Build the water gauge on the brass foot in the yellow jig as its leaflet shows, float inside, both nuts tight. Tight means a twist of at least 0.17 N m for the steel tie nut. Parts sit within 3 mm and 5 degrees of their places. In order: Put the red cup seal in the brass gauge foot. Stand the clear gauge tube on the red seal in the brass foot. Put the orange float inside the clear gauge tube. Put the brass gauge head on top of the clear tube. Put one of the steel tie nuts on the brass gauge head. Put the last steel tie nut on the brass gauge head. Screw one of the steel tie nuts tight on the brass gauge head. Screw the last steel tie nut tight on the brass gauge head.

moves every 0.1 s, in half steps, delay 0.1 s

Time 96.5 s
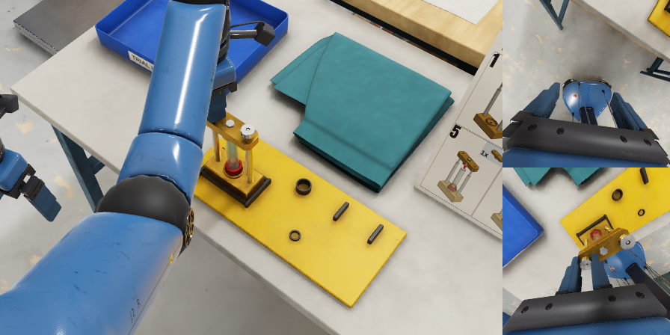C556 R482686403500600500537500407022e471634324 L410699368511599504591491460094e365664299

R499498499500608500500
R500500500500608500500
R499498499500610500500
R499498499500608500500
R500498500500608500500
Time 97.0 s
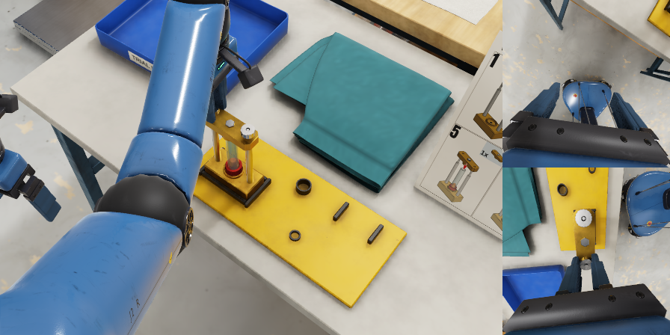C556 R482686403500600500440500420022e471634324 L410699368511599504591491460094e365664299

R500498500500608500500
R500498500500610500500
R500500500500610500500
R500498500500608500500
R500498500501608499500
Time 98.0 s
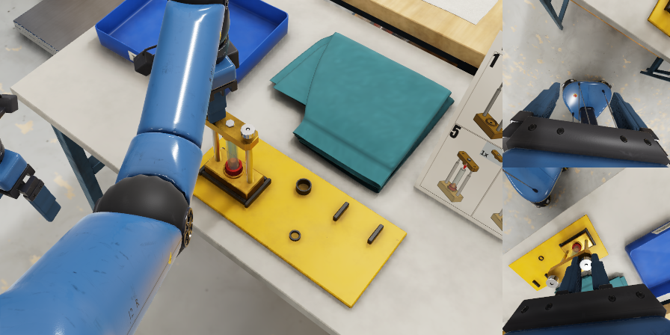C556 R482686403500600500458500591022e471634324 L410699368511599504591491460094e365664299

R500498500500608500500
R500498500500610500500
R500500500500610500500
R500500500500608500500
R500500500500600500514
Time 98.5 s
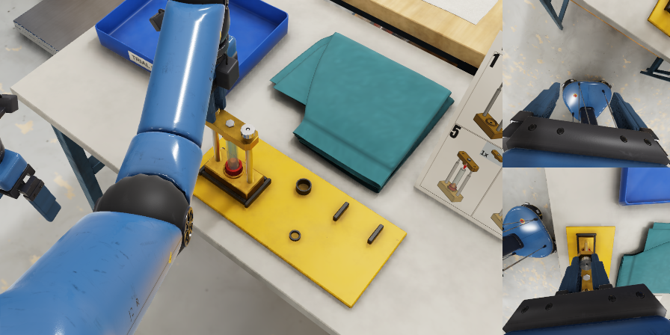C556 R482686403500600500557500582022e471633324 L410699368511599504591491460094e365664299

R500500500500564500509
R500498500500526500500
hold
hold
R500500497500500500500
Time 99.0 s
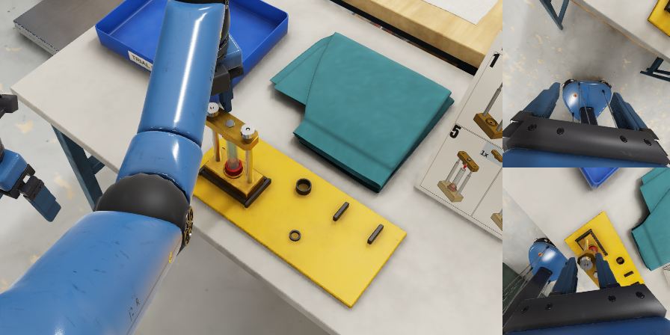C556 R482686403500600500590500545031e471633324 L410699368511599504591491460094e365664299

hold
hold
R500500500
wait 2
R500498500500454500500
R500498500500408500500
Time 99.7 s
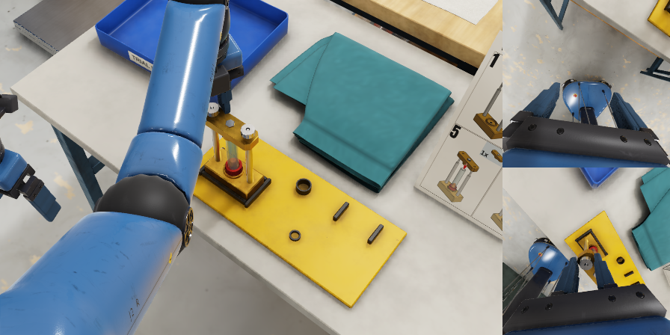C556 R482686403500600500590500544031e471633324 L410699368511599504591491460094e365664299

R500500500500394500500
R499500499500392500500
R499500499500392500500
R500500500500392500500
R500500500500392500500
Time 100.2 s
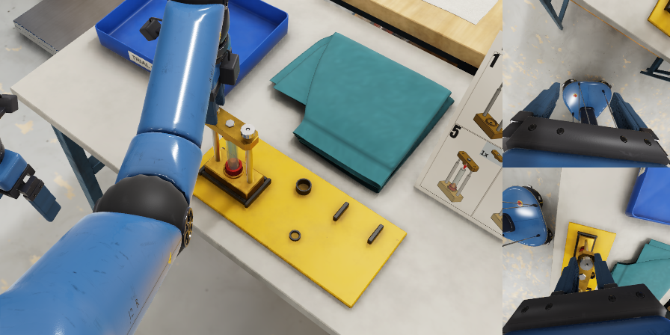C556 R481686403500600500515500599031e471634324 L410699368511599504591491460094e365664299

R500498500500392500500
R500498500500392500500
R500498500500392500500
R500500500500392500500
R500500500500392500500
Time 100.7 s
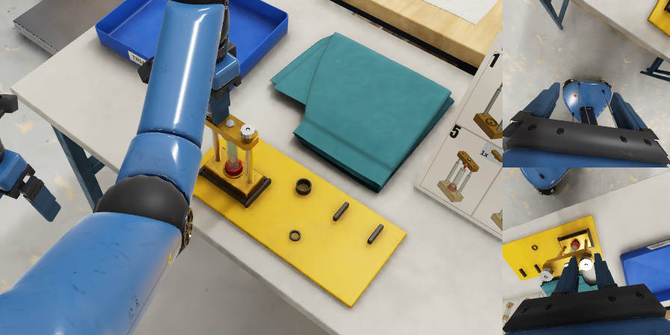C556 R482686403500600500423500564031e471634324 L410699368511599504591491460094e365664299

R500500500500392500500
R500498500500392500500
R499498499500394500500
R499500499500392500500
R500500500500392500500
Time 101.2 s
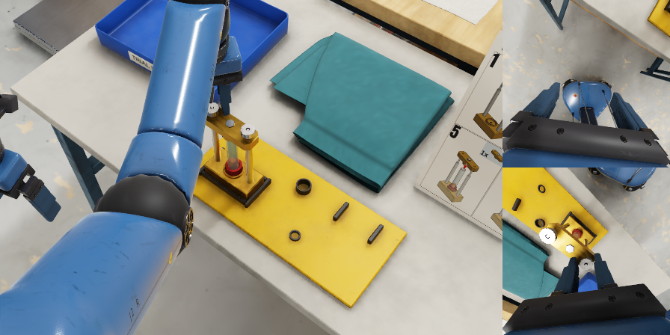C556 R481686403500600500405500468031e471634324 L410699368511599504591491460094e365664299

R500500500500392500500
R500500500500392500500
R501500499500392500500
R500498500501392499500
R500498500501400499479
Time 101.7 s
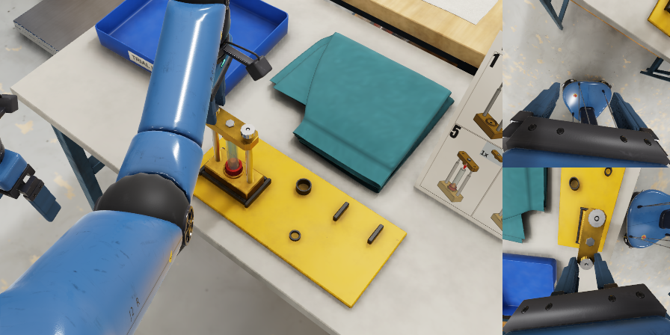C556 R481686403499600500479500402031e471633324 L410699368511599504591491460094e365664299

R499500499500436500500
R499500499500474500500
hold
hold
R500498500500500500500
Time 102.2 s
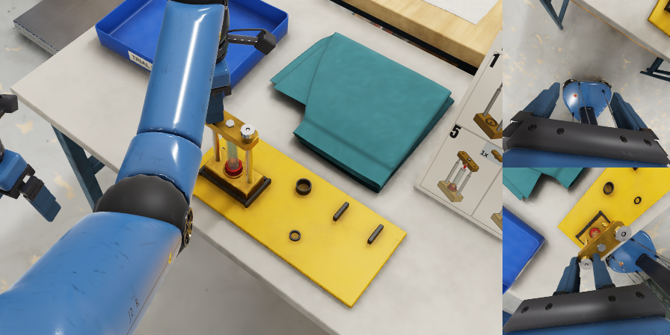C556 R481686403500600500529500404022e471634324 L410699368511599504591491460094e365664299

hold
hold
hold
R501498501500546500500
R501498501500590500500
R500498500500606500500
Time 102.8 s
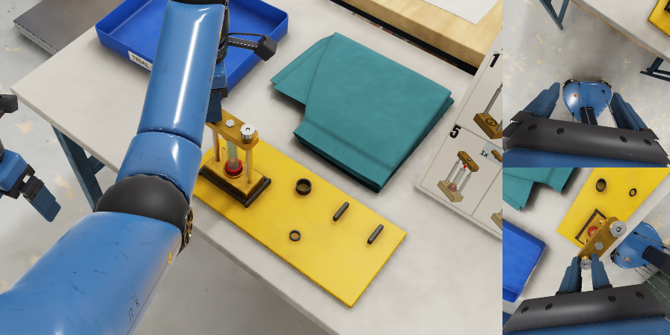C556 R481686403500600500506500400021e471633324 L410699368511599504591491460094e365664299

R500498500500608500500
R500498500500606500500
R500498500500606500500
R500498500500608500500
R500498500500608500500
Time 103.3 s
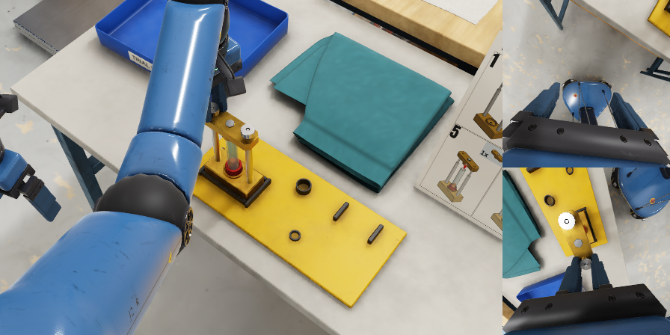C556 R481686403500600500418500443021e471633324 L410699368511599504591491460094e365664299

R500498500500606500500
R500498500500608500500
R499498499500608500500
R499498499500606500500
R499498499500606500500
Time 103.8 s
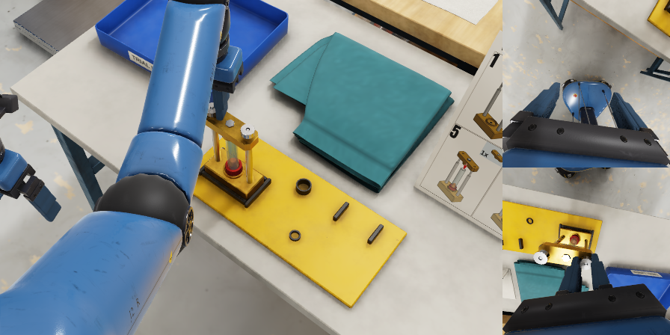C556 R482686403500600500408500540021e471633324 L410699368511599504591491460094e365664299

R499498499500608500500
R499498499500608500500
R499498499500608500500
R499498499500606500500
R497498500500606500500
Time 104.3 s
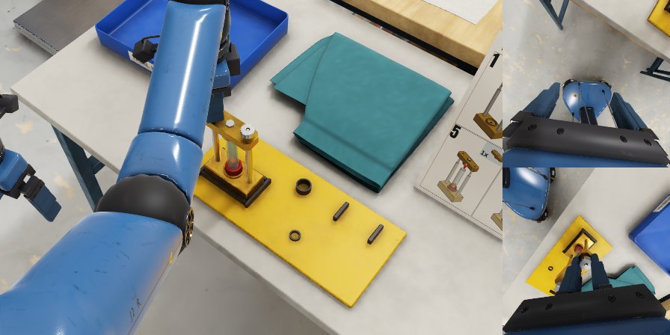C556 R482686403500600500486500599021e471633324 L410699368511599504591491460094e365664299

R497498500500608500500
R497498500500608500500
R499498501500608500500
R499498501500600500500
R499498501500564500500
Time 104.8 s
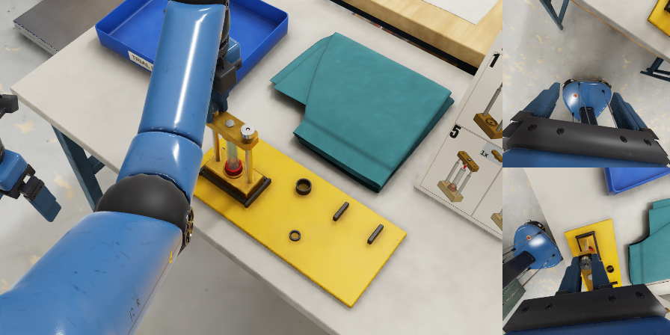C556 R481686403500600500576500565022e471633324 L410699368511599504591492460094e365664299

hold
R501500499500504500500
hold
hold
R500500497500520500500
R500500497500536500500
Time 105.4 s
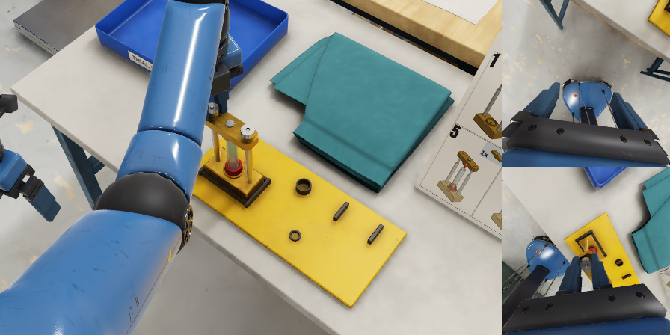C556 R481686403500600500587500549022e471633324 L410699368511599504591491460094e365664299

R500500497500526500500
hold
R500500500
hold
hold
R500498500500502500515
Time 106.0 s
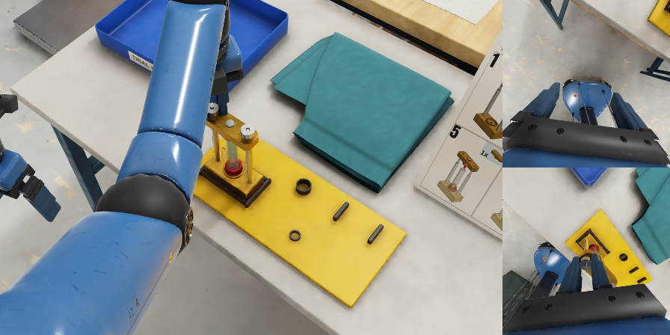C556 R482686403500600500594500534021e471633324 L410699368511599504591491460094e365664299

R500498500500502500511
hold
hold
hold
hold
hold
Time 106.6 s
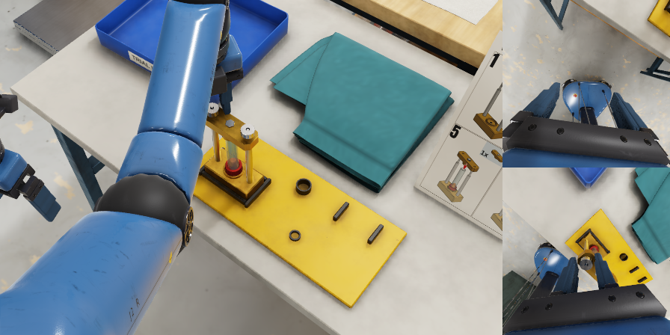C556 R482686403500600500594500533032e471633324 L410699368511599504591491460094e365664299

hold
R500490500500454500500
R500482500500408500500
R499480499500392500500
R500482497500392500500
R503482497500392500500
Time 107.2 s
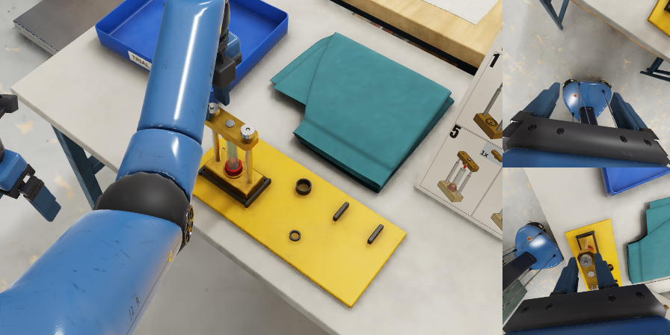C556 R481683403500600500563500578032e471633324 L410699368511599504591491460094e365664299

R504486496500390500500
R508492494500390500500
R512496490500390500500
R515498487500392500500
R518498484500392500500
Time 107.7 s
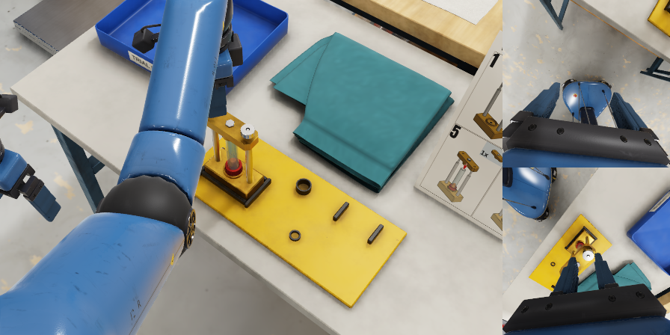C556 R483680402500600500465500594032e472634323 L410699368511599504591491460094e365664299

R521498484500392500500
R521500484500390500500
R522500482499390499500
R522498482499390499500
R519498483500392500500
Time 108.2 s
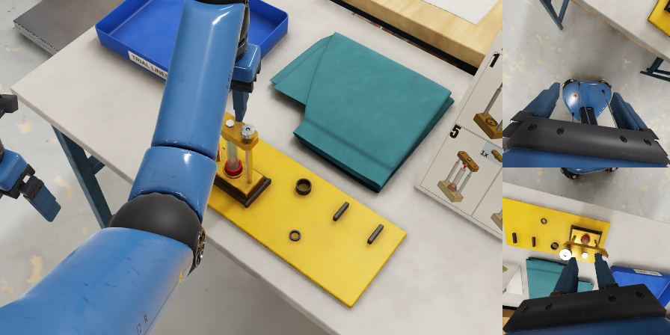C556 R489680397500600500402500517032e474637320 L410699368511599504591491460094e365664299

R519498483500392500500
R519498483500390500500
R518498487500390500500
R514500488500392500500
R512500490500392500500
